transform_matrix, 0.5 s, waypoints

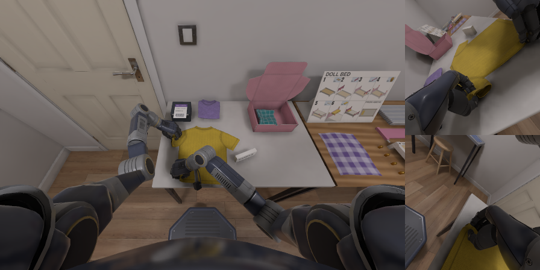R 319 102 793, 0 -2 -100, 0 100 -2, 3, tips 17 44 119, 20 60 123, 4 65 123, -12 66 122, -27 68 109. L 546 173 794, 0 -5 -100, 1 100 -5, 11, tips 16 -40 120, 21 -63 123, 4 -69 124, -13 -70 122, -28 -72 110. Base. Head 0 56. Camera 105 1 1486, 56 0 -83, 0 -100 0
right matrix: -1.000 0.004 -0.003 0.319 0.004 1.000 -0.017 0.102 0.003 -0.017 -1.000 0.793; gripper: 0.003; thumb: 0.017 0.044 0.119; index: 0.020 0.060 0.123; middle: 0.004 0.065 0.123; ring: -0.012 0.066 0.122; little: -0.027 0.068 0.109
left matrix: -1.000 0.006 0.001 0.546 0.006 0.999 -0.050 0.173 -0.001 -0.050 -0.999 0.794; gripper: 0.011; thumb: 0.016 -0.040 0.120; index: 0.021 -0.063 0.123; middle: 0.004 -0.069 0.124; ring: -0.013 -0.070 0.122; little: -0.028 -0.072 0.110
base: 0.000 0.000 0.000
head: 0.000 0.978

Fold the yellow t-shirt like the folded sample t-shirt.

right matrix: -1.000 0.004 -0.003 0.319 0.004 1.000 -0.020 0.096 0.002 -0.020 -1.000 0.789; gripper: 0.005; thumb: 0.016 0.039 0.122; index: 0.020 0.059 0.124; middle: 0.004 0.061 0.124; ring: -0.012 0.059 0.122; little: -0.028 0.061 0.109
left matrix: -1.000 0.006 0.001 0.545 0.006 0.999 -0.052 0.167 -0.001 -0.052 -0.999 0.790; gripper: 0.005; thumb: 0.016 -0.040 0.121; index: 0.020 -0.059 0.124; middle: 0.004 -0.063 0.124; ring: -0.013 -0.061 0.122; little: -0.027 -0.063 0.109
